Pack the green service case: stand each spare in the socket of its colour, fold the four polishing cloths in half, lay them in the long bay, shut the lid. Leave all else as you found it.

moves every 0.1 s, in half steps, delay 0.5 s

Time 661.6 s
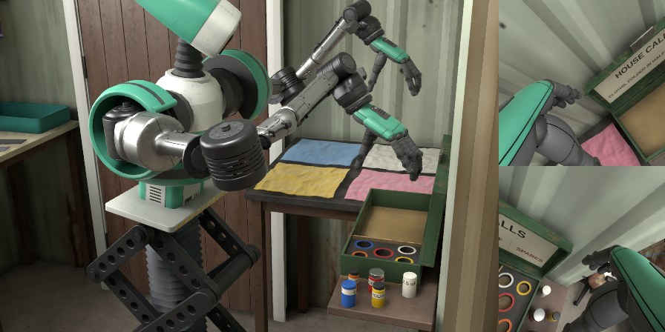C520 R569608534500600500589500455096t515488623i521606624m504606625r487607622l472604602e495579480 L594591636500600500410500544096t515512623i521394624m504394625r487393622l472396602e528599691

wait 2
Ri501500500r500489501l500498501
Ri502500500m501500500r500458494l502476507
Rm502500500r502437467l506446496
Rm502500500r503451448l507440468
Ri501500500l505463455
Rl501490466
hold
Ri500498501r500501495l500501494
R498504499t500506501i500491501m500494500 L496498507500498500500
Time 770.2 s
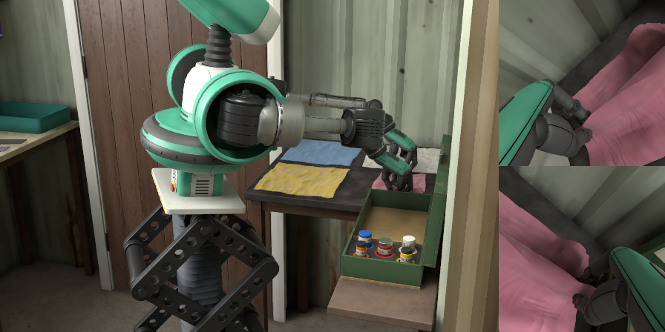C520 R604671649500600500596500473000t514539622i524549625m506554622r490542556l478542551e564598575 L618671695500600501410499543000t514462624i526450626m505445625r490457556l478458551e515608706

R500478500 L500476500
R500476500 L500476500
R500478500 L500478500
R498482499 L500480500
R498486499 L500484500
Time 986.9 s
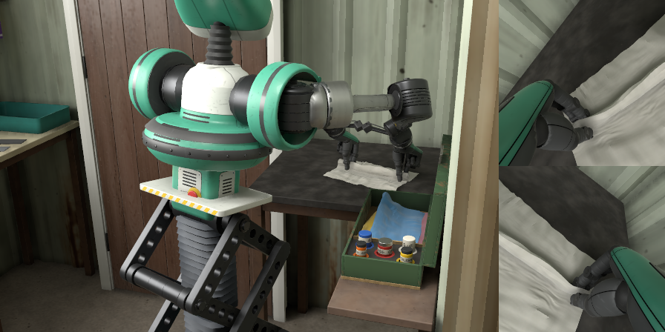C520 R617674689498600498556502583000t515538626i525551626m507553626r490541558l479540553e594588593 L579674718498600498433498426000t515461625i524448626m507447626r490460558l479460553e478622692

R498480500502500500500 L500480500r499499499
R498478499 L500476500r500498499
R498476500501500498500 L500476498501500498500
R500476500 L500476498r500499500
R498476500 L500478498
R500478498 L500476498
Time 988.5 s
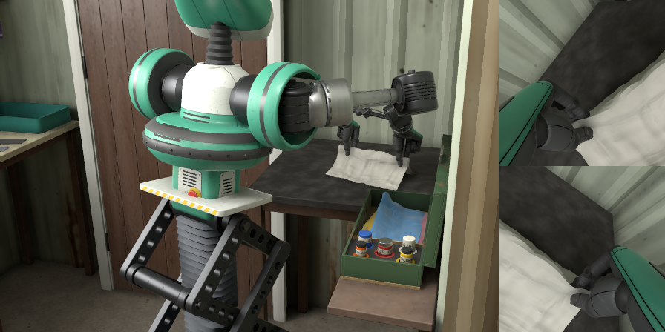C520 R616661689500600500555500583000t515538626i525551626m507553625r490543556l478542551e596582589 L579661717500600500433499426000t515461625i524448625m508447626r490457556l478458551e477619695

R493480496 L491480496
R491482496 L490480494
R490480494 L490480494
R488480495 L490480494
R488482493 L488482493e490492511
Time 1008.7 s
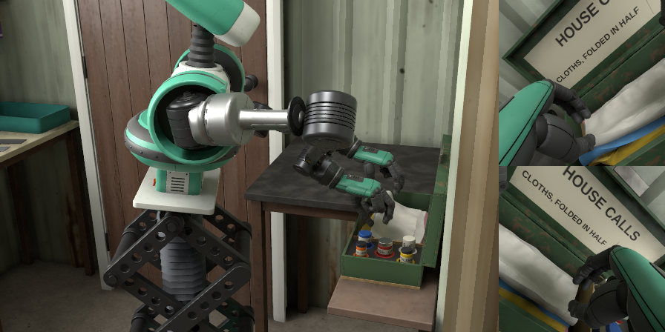C520 R575657578533594488590465475021t515528624i524565626m507565626r490540566l479539559e538576517 L591657622533594488415535539021t515471624i524435625m507435625r490460566l479461560e505628707

R497468505504500509500 L495470505504500509500
R497470505504500509500 L495468503504500509500
R495470505503500512500 L495468505505500511500
R493470506503500512500 L495468505505502511500e520478499
R495470505503500512500 L495470505503500512500e518478500
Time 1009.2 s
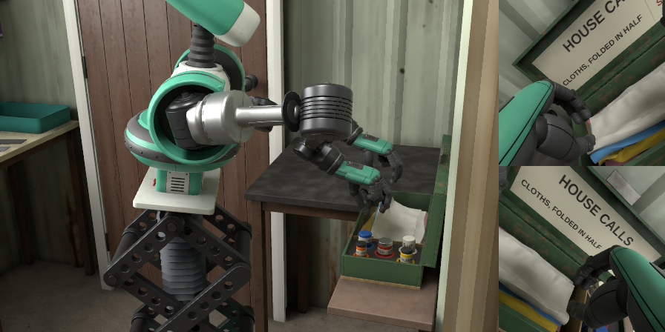C520 R573649579527596490592471475021t515529624i524565626m507565626r490540566l479539559e536572514 L589649623527596490413529540021t515471624i524435625m507435625r490460566l479461560e508624708

R495470505504500509500 L495472505502500510500
R497474505504500509500 L497474505504500509500
R497478505502500508500 L497478505504500507500
R499484502501500506500 L499484502501500506500
R499490502 L499490502501500504500
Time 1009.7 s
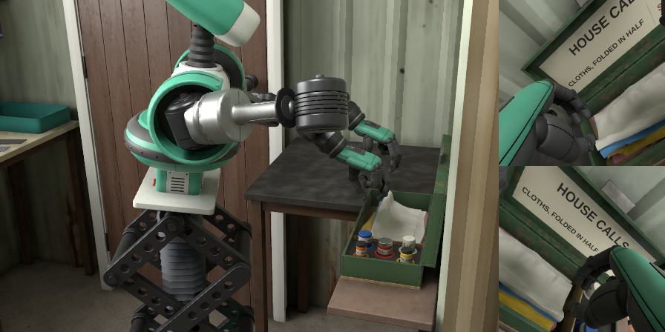C520 R572641581518598494595481474021t515529624i524565626m507565626r490540566l479539559e533568511 L588641624518598494411519541021t515471624i524435625m507435625r490460566l479461560e513620708

R498494500 L499494502
hold
hold
hold
R500498490500500502500 L501494496500500498500
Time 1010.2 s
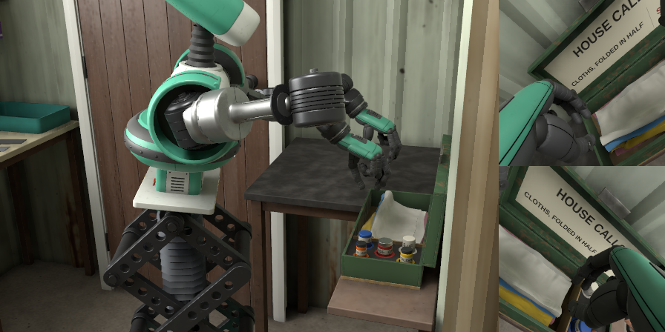C520 R571635582511599496596489473021t515529624i524565626m507565626r490540566l479539559e531565509 L587635626511599496410511541021t515471624i524435625m507435625r490460566l479461560e517617707

R501496479 L502486491499498496500
R500494465500502502500 L503478485498498492500
R499490453502502501500 L502472481496498491500
R499488445503502503500 L503468477495498489500
R500488440501502504500 L503464477495498489500
R500490438501502504500 L504464474495498489500
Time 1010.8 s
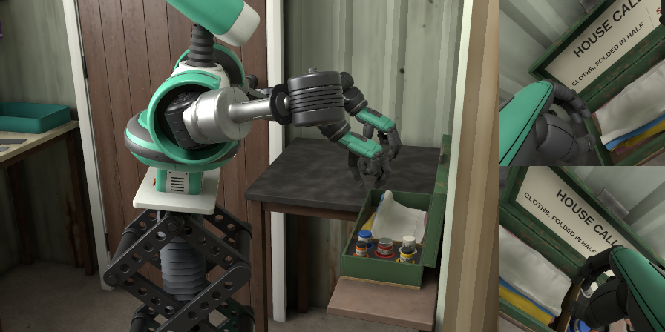C520 R571634581510599496596490473021t515529624i524565626m507565626r490540566l479539559e531565508 L587634626510599496410511541021t515471624i524435625m507435625r490460566l479461560e517616707

R502488438501502504500e445506451 L506464474495496489500
R500488438501502504500e444506456 L506466472495496487500
R500488438501502504500 L505470470495498489500
R499490436501504504500 L509472467496498491500
R497494437501504504500 L510478465496498493500
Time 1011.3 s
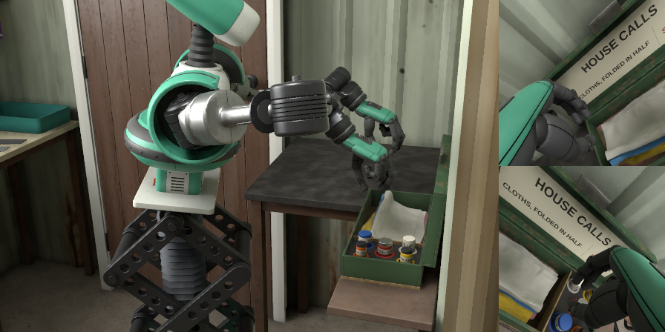C520 R571632569507600498596493472021t515529624i524565626m507565626r490540566l479539559e521566497 L588627621518598493410520539021t515471624i524435625m507435625r490460566l479461560e520616704

R496496437500504502500 L512480462496498493500
R494500438500504502500 L512482462496500493500
R492502438500504502500 L512484462496500493500
R490502439500504502500 L514484462496498491500
R490502439500506502500 L513484460496498491500
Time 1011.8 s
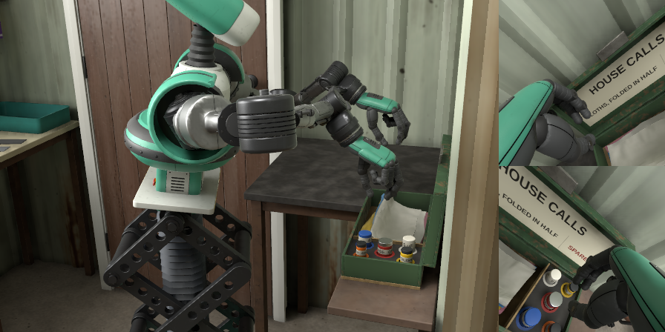C520 R571630553504600499595496470021t515529624i524565626m507565626r490540566l479539559e507569485 L590619613528595490412530536021t515471624i524435625m507435625r490460566l479461560e525617698

R490502439 L511484460496498493500
R491502436499504502500 L511484460498500492500
R492502438499504502500 L513484460498500492500e520490471
R492502447500506502500 L514482462496498493500
R494502456 L514484462496498493500
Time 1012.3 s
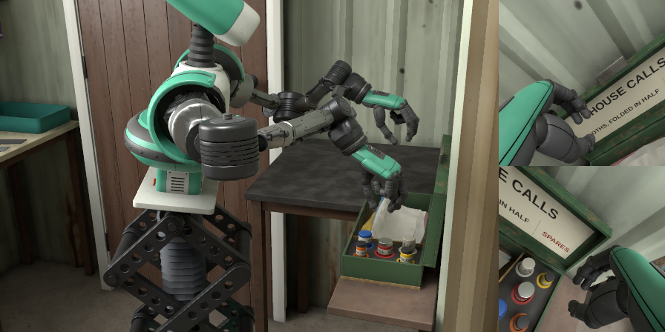C520 R569630537501600500594499466021t515529624i524565626m507565626r490540566l479539559e491576478 L594614603535593487413537534021t515471624i524435625m507435625r490460566l479461560e530617690

R495500468 L514486462496498493500
R497500478500502500500 L516490463496500493500
L518494465497500495500
R500500498 L523500468499500496500
L528506469499500496500
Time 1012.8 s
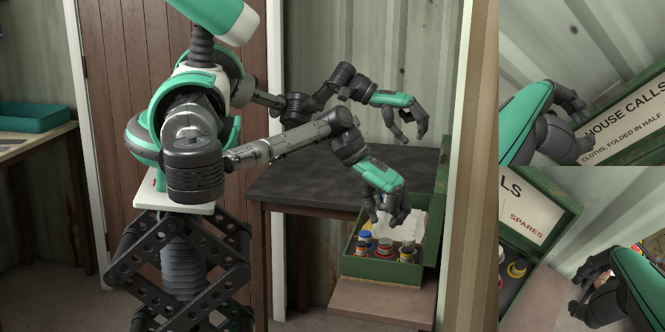C520 R566630522500600500593500463021t515529624i524565626m507565626r490540566l479539559e478584475 L597610594540590486415543532021t515471624i524435625m507435625r490460566l479461560e535615681

L530508470
L525508476
L520508481
L515506486498500499500
L512504489
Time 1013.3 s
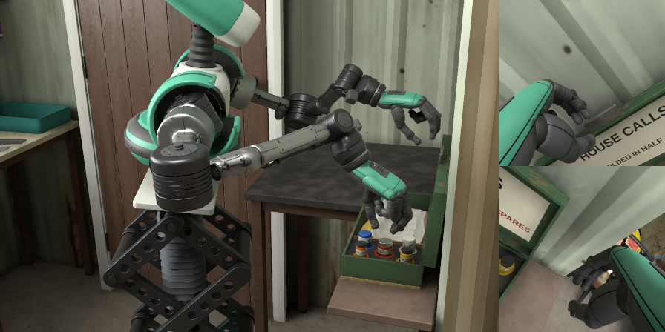C520 R566631516500600501592501461021t515529624i524565626m507565626r490540566l479539559e474586475 L602608583545588484418548530021t515471624i524435625m507435625r490460566l479461560e538614673

hold
hold
hold
hold
L500502500
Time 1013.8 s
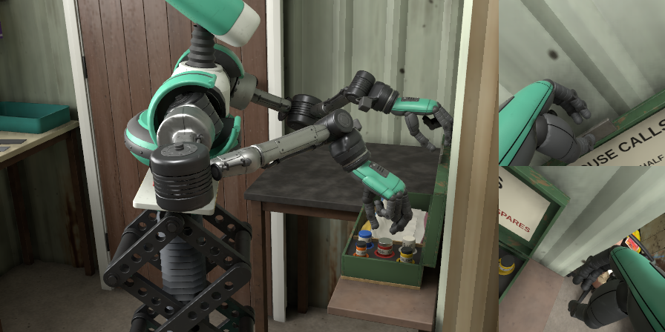C520 R566631516500600501592501461021t515529624i524565626m507565626r490540566l479539559e474586475 L609610577546587483418549530021t515471624i524435625m507435625r490460566l479461560e539614667

L498506500
L499510502
L499510502
L499510502
L499512502
L499512502
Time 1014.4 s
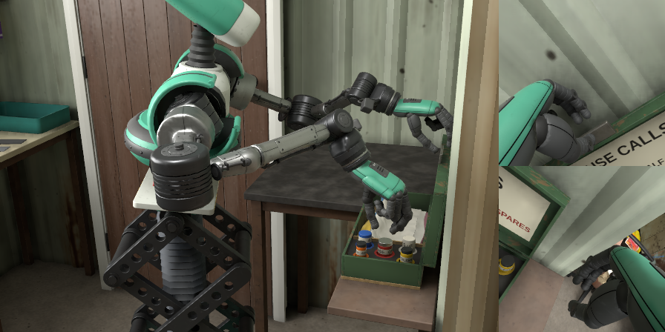C520 R566631516500600501592501461021t515529624i524565626m507565626r490540566l479539559e474586475 L610611576547587483418550530021t515471624i524435625m507435625r490460566l479461560e539614666

L496512501501500498500
L496510501
L498510500500500500500
L499508502e499498506
L499508502
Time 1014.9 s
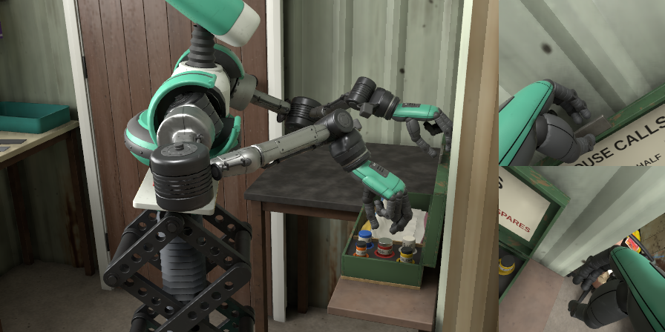C520 R566631516500600501592501461021t515529624i524565626m507565626r490540566l479539559e474586475 L609613577547587483418550530021t515471624i524435625m507435625r490460566l479461560e538616667

hold
L500502500
hold
hold
Lt500499500m500501500
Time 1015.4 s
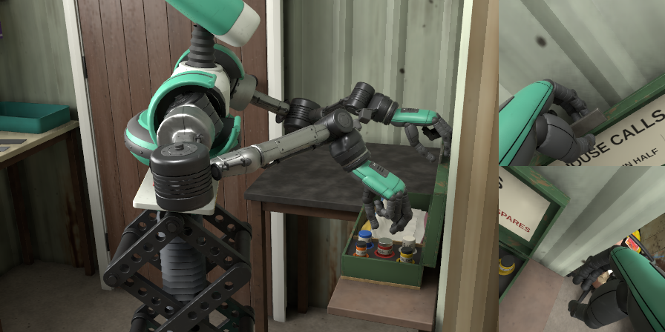C520 R566631516500600501592501461021t515529624i524565626m507565626r490540566l479539559e474586475 L609616577547587483419550530021t515471624i524435625m507435625r490460566l479461560e537617668

L498498500t500496500i500503500m500505500
L496498501
L492496502t500497500i500503500
L491496504i500499500m500501499r500500499
L491496504t500497499i499500500m500502499r500500497l500499498
L489496505t500497499l501500497
L489496505t500496499i500502500m499503499r500500497l501500497
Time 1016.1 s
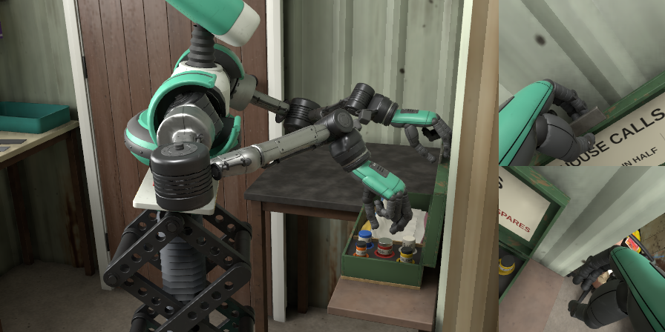C520 R566631516500600501592501461021t515529624i524565626m507565626r490540566l479539559e474586475 L608617577547587483419550530017t515469624i524437625m507438625r490460566l479461560e537617668

L489496505r500500497l501500498
L489498505r500500497l500500498
L487498505t500499500i500501500l500499498
L487500505t500499500m500502500r500499498
L489500505i500501500l500499499
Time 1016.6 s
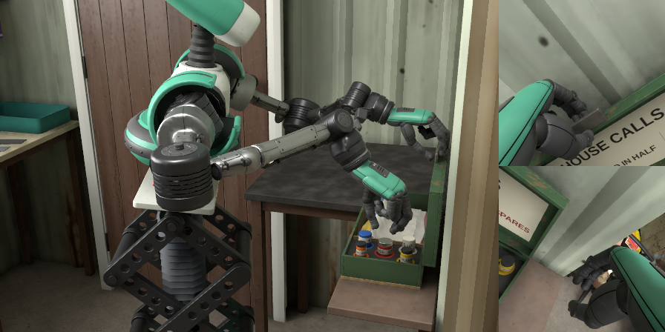C520 R566631516500600501592501461021t515529624i524565626m507565626r490540566l479539559e474586475 L606616578547586483419550530012t515465623i523438625m507440625r490460564l479461557e537617669

L489500505t500504502m501499501r500502504l501502503
L489500505t500504501r500502504
L489500505m501498501
L488500503m500499500r500500502l500500502
L488500503
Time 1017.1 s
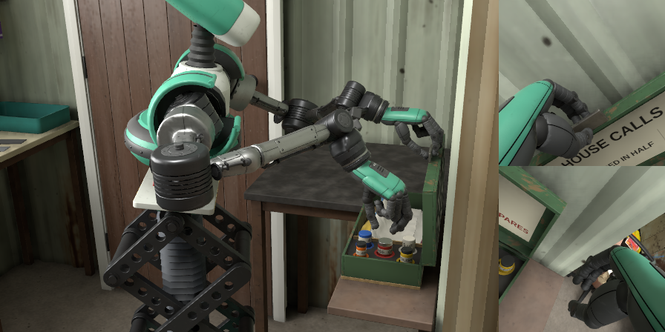C520 R566631516500600501592501461021t515529624i524565626m507565626r490540566l479539559e474586475 L603616579547586483419550530007t515463623i523440625m506441625r490459560l479460554e536618671

L487500505
L487500505r500499501l500499501
L489500505500500498500i500500501
L489502505
L489502505
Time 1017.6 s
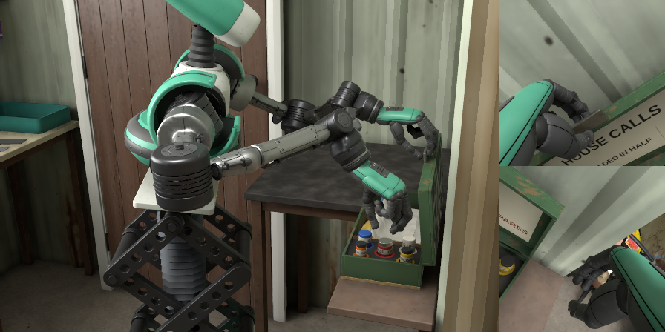C520 R566631516500600501592501461021t515529624i524565626m507565626r490540566l479539559e474586475 L600616580547586483419550530012t515466624i524440625m507439626r491461564l479462558e535619672

L489502505i500501499
L488502503
L488502503500500498500
L489502505m500501500
L489502505498500499500
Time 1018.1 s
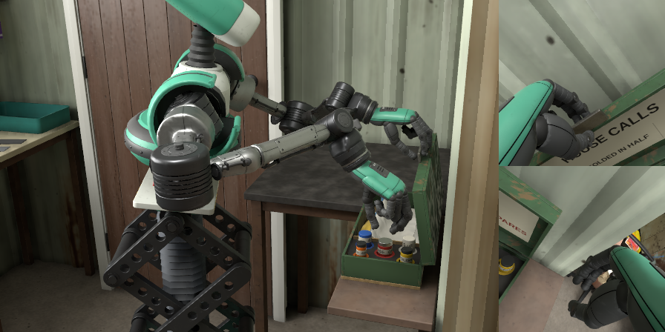C520 R566631516500600501592501461021t515529624i524565626m507565626r490540566l479539559e474586475 L597616581548586483419551530012t515466624i524439626m507439626r491460566l479461559e534620674

L489502505
L489502505500500498500
L489502505
L486502503500500498500e498498509
L488504503500500498500
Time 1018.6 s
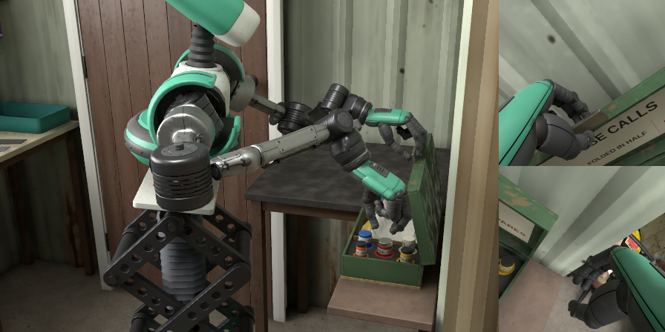C520 R566631516500600501592501461021t515529624i524565626m507565626r490540566l479539559e474586475 L595617582549585483420552529012t515466624i524440625m507439626r491460566l479461559e533621675

L489504505500500498500
L489504505500500498500
L489504505500500498500
L489502505500500498500
L489502505500500498500
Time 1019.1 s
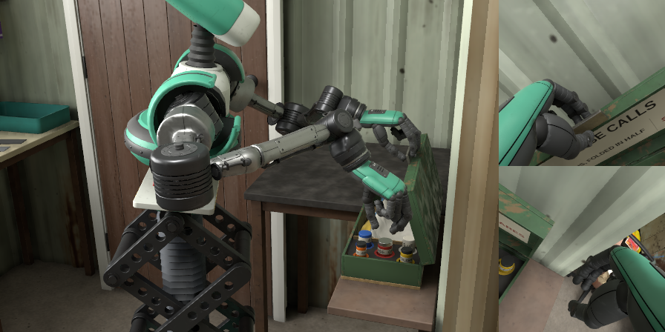C520 R566631516500600501592501461021t515529624i524565626m507565626r490540566l479539559e474586475 L592618583550585482421553529012t515466624i524440625m507440626r491460566l479461559e532622677

L491504504
L492504502
L494502501500500498500
hold
hold
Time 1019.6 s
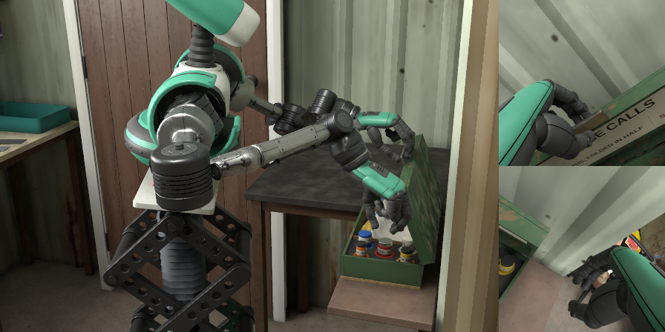C520 R566631516500600501592501461021t515529624i524565626m507565626r490540566l479539559e474586475 L589619584552583481422555529012t515466624i524440625m507440626r491460566l479461559e531623679

hold
L498500500
L496502501
L493504504
L491504504498500499500
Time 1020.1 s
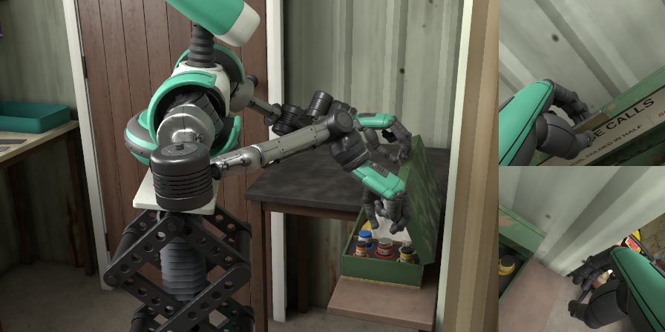C520 R566631516500600501592501461021t515529624i524565626m507565626r490540566l479539559e474586475 L587619585553583481422556528012t515466624i524440625m507440626r491460566l479461559e530624680

L489504505497500497500
L489504505
L491504504500500498500
L491506504500500498500
L488506503499500496500
L488506503
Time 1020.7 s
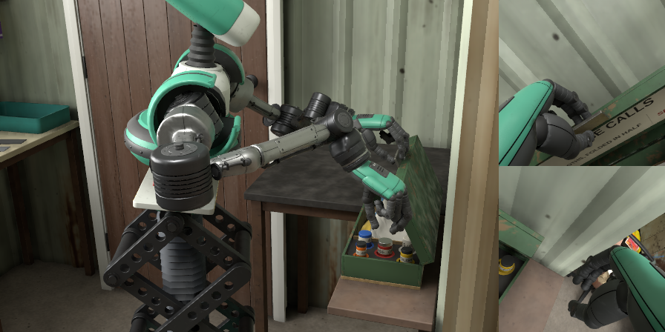C520 R566631516500600501592501461021t515529624i524565626m507565626r490540566l479539559e474586475 L586620585553582480423557528012t515466624i524440625m507440626r491460566l479461559e529625681

L491506504500500498500
L491506504499500496500
L490506502
L490506502497500497500
L491506504497500497500
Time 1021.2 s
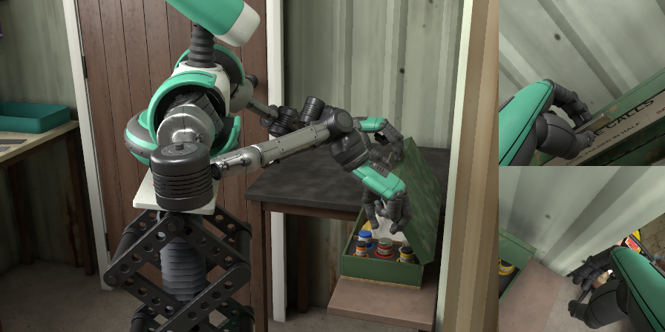C520 R566631516500600501592501461021t515529624i524565626m507565626r490540566l479539559e474586475 L584621586555581480424559527012t515466624i524440625m507440626r491460566l479461559e527627683

L489506505499500496500
L489506505499500496500
L491506504499500496500
L491508504499500496500
L491508504499500496500
